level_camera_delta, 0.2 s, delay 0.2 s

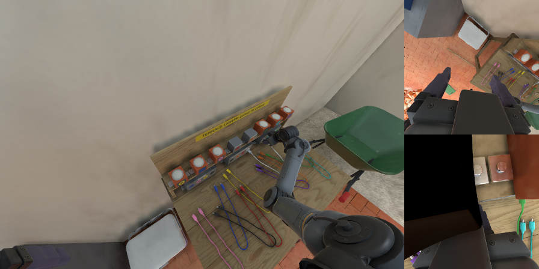R 423 721 509, -6 90 42, 82 -20 54, 25. L -265 301 -67, 0 100 1, 53 0 85, 94. Base. Camera 779, 0 79 62, 100 0 0

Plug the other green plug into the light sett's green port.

R505475471496487505500 L500500500 B500500500
